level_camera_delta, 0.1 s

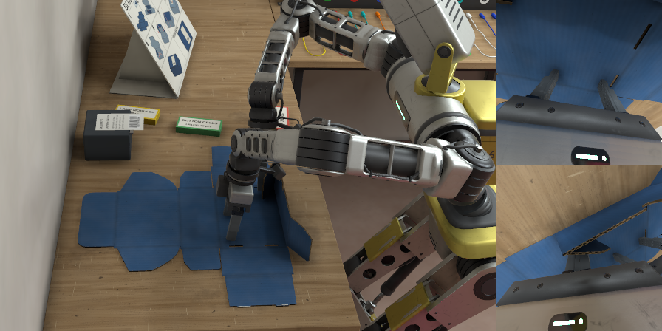R 90 1067 1477, 4 93 -37, -5 -37 -93, 0. L 19 1077 1346, -14 99 -1, 10 0 -100, 75. Base. Camera 1093, 3 57 82, 100 -5 0

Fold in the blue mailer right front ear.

R513501489500500500500 L501512500500501500501
